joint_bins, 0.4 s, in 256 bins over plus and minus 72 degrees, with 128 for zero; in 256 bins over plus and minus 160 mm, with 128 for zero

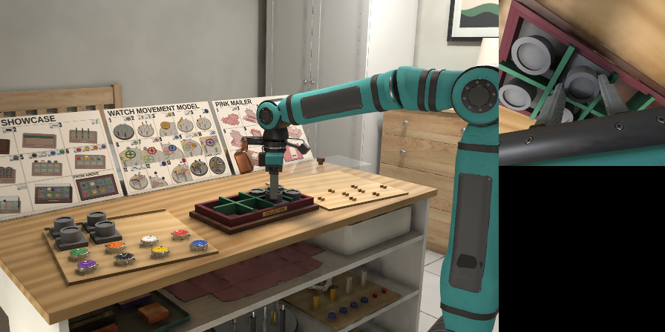R joints 14 -5 109 0 76 -34, 585 -129 69, 0 0 -100, -34 94 0, 47. Base. Camera 47 1175 485, 42 -88 -23, -90 -43 1

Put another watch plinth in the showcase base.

128 128 129 128 127 128 100 128 128 128
